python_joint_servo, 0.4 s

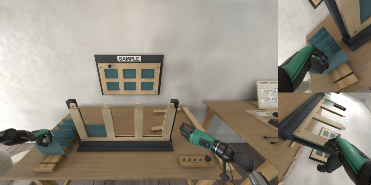R joints -15 25 15 118 80 -40 -126, 491 -289 991, 94 -12 -31, 16 98 8, 67, tips 15 6 124, 21 88 126, 4 87 126, -13 88 122, -28 90 109. L joints 52 78 -73 69 105 -31 -23, 489 569 881, 0 1 -100, -100 3 0, 2, tips 15 -36 124, 24 -53 126, 6 -53 125, -9 -40 61, -21 -40 55. Torso joints 336. Base. Head 0 24. Camera 113 0 1424, 90 0 -44, 0 -100 0
right.servo_j([-0.264, 0.441, 0.267, 2.064, 1.404, -0.697, -2.195])
right.gripper.move(0.067)
right.move_thumb(0.015, 0.006, 0.124)
right.move_index(0.021, 0.088, 0.126)
right.move_middle(0.004, 0.087, 0.126)
right.move_ring(-0.013, 0.088, 0.122)
right.move_little(-0.028, 0.090, 0.109)
left.servo_j([0.908, 1.361, -1.268, 1.199, 1.833, -0.537, -0.397])
left.gripper.move(0.002)
left.move_thumb(0.015, -0.036, 0.124)
left.move_index(0.024, -0.053, 0.126)
left.move_middle(0.006, -0.053, 0.125)
left.move_ring(-0.009, -0.040, 0.061)
left.move_little(-0.021, -0.040, 0.055)
torso.move(0.336)
base.move(0.000, 0.000, 0.000)
head.move(-0.002, 0.418)

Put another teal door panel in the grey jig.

right.servo_j([-0.266, 0.441, 0.269, 2.064, 1.406, -0.697, -2.197])
right.move_middle(0.004, 0.088, 0.126)
right.move_ring(-0.013, 0.089, 0.122)
left.servo_j([0.961, 1.555, -1.241, 1.507, 1.648, -0.603, -0.133])
left.gripper.move(0.000)
left.move_thumb(0.016, -0.046, 0.121)
left.move_index(0.022, -0.048, 0.124)
left.move_middle(0.006, -0.049, 0.123)
left.move_ring(-0.009, -0.041, 0.058)
left.move_little(-0.021, -0.041, 0.052)
